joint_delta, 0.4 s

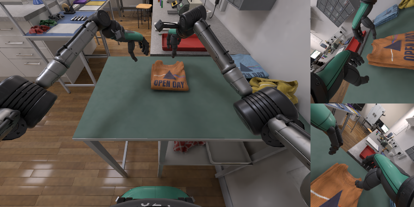R joints 66 11 -37 68 25 -71 20, 707 -79 1006, 17 2 -99, 97 17 17, 52, tips 15 14 124, 21 81 125, 4 81 125, -13 81 121, -27 82 109. L joints 73 20 -46 57 76 -63 -32, 685 70 992, 12 -16 -98, -59 78 -20, 45, tips 15 -17 125, 21 -77 125, 4 -77 125, -12 -77 122, -28 -80 109. Torso joints 266. Base. Head 0 45. Camera 124 0 1314, 63 0 -78, 0 -100 0

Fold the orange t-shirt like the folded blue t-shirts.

R520474495433510495489490t500505500i500495500m500495500r500495500l500494500 L499500499498502501499499t500500500i500500500r500500500l500500500 B500500500 E500500
